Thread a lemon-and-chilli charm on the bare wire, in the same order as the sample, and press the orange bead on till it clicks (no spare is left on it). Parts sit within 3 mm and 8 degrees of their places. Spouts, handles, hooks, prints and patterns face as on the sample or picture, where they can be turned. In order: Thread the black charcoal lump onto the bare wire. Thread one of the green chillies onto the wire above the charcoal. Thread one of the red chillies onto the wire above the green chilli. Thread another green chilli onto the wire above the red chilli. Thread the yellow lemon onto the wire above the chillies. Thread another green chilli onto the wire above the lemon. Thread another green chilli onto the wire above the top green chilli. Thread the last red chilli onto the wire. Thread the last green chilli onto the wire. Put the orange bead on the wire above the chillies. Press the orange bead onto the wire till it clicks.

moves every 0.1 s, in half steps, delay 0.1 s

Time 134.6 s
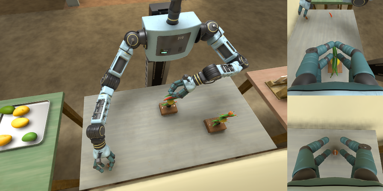C559 R449702260514574435402500479027t519478631i519521630m481521630r481480630e450662372 L540660351422561487483500599000t518505631i519492630m481488632r481512632e644651397

R501532502 L501538502
R501520502 L501526502
hold
hold
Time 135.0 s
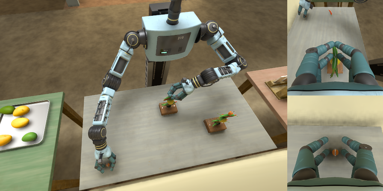C559 R449707260514574434402500479031t519476631i519524631m481524631r481477631e452662372 L540665351422561487483500599000t518505631i519492630m481488632r481512632e644653398

hold
Rm500498501r500503501
Rm500494499r500506499
hold
Rm500494498r500506498
